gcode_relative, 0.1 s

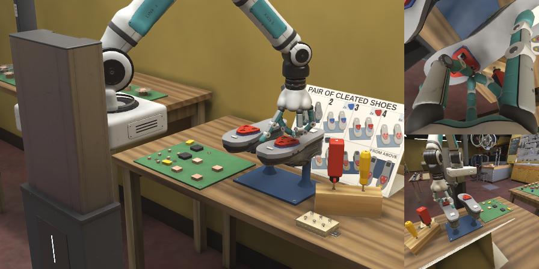R 523 -268 210, 0 0 -100, 0 -100 0, 9, tips 0 -12 132, 104 -33 137, 7 10 132, -8 11 132, -105 -34 137. Base. Camera -800 -1197 809, 66 66 -35, 70 -71 -2

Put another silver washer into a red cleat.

G91 G1 X1.1 Y-0.1 Z-5.0 A0.0 B0.0 C0.0 S7.2
